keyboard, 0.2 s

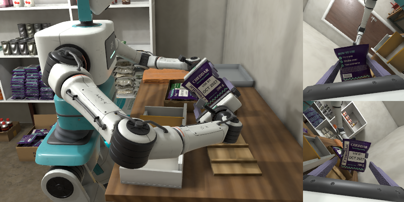R 206 367 877, 2 1 100, 71 -70 -1, 128. L 190 347 928, -1 0 -100, -71 70 1, 100. Base. Camera 560, -1 40 91, 100 3 0

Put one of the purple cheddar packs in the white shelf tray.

R> w27 L> x2
